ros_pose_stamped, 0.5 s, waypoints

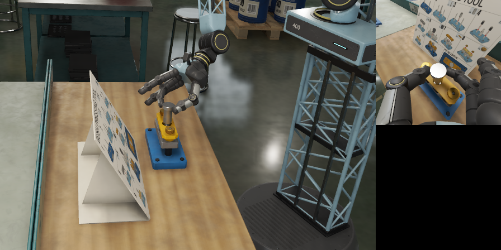R 697 -51 173, 78 30 -55, 35 -94 -1, 33, tips 0 -30 175, 30 99 175, 0 27 177, -30 95 176. Camera 1528 1166 928, -52 -70 -49, -83 56 9
pose: {position: {x: 0.6968, y: -0.0510, z: 0.1728}, orientation: {x: -0.866, y: -0.155, z: -0.468, w: 0.087}}
gripper: {position: 0.0330}
thumb: {thumb_x: 0.0000, thumb_y: -0.0297, thumb_z: 0.1750}
index: {index_x: 0.0303, index_y: 0.0986, index_z: 0.1751}
middle: {middle_x: 0.0000, middle_y: 0.0266, middle_z: 0.1769}
ring: {ring_x: -0.0303, ring_y: 0.0952, ring_z: 0.1759}

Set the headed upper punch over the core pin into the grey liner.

pose: {position: {x: 0.6972, y: -0.0507, z: 0.1472}, orientation: {x: -0.866, y: -0.155, z: -0.468, w: 0.087}}
gripper: {position: 0.0183}
thumb: {thumb_x: 0.0000, thumb_y: -0.0054, thumb_z: 0.1662}
index: {index_x: 0.0303, index_y: 0.0988, index_z: 0.1751}
middle: {middle_x: 0.0000, middle_y: -0.0085, middle_z: 0.1619}
ring: {ring_x: -0.0303, ring_y: 0.0950, ring_z: 0.1760}
